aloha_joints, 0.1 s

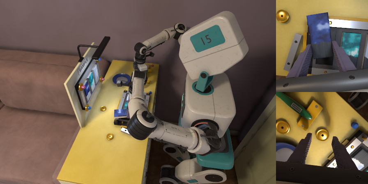R joints 133 51 -125 109 -65 82 16, 425 -260 49, 1 0 -100, -53 85 0, 53. L joints 122 18 -103 103 -73 83 -84, 432 40 74, 21 5 -98, 26 -97 0, 52. Torso joints 219. Base. Camera 241 694 884, 15 -71 -69, -98 -20 0
[2.131, 0.310, -1.794, 1.802, -1.278, 1.444, -1.457, 0.41, 2.324, 0.885, -2.185, 1.897, -1.143, 1.437, 0.286, 0.41, 0.219, 0.000, 0.000, 0.000]

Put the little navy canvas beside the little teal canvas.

[2.103, 0.324, -1.765, 1.918, -1.301, 1.404, -1.527, 0.39, 2.323, 0.884, -2.185, 1.896, -1.144, 1.437, 0.286, 0.41, 0.219, 0.000, 0.000, 0.000]
